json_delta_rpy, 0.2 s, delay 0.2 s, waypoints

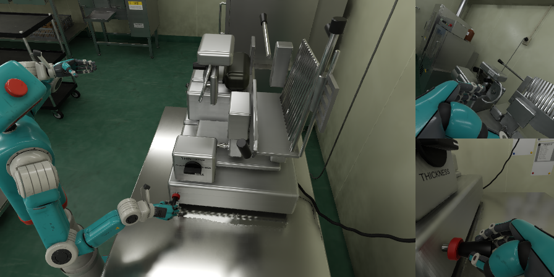R 349 -284 108, 70 41 -59, 49 -87 -4, 15, tips 10 20 81, 16 42 83, 3 49 84, -9 49 82, -18 40 72. L 285 51 486, 48 -87 -8, -87 -49 0, 63, tips 10 8 81, 14 -69 82, 3 -70 83, -8 -70 80, -19 -69 68. Camera 100 -779 900, 46 58 -67, 78 -62 0

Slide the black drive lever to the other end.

{"right": {"position": {"x": 10.8, "y": -34.4, "z": 50.0}, "rotation": {"roll": -0.2, "pitch": 0.0, "yaw": -0.2}, "grip": 0.58, "thumb": {"thumb_x": -0.1, "thumb_y": -13.2, "thumb_z": 0.3}, "index": {"index_x": -0.1, "index_y": 12.8, "index_z": -0.2}, "middle": {"middle_x": -0.2, "middle_y": 9.0, "middle_z": -1.2}, "ring": {"ring_x": 0.5, "ring_y": 9.0, "ring_z": -1.4}, "little": {"little_x": -0.5, "little_y": 14.1, "little_z": 0.0}}, "left": {"position": {"x": -5.7, "y": -0.7, "z": 2.0}, "rotation": {"roll": -0.1, "pitch": -0.2, "yaw": -0.1}}}
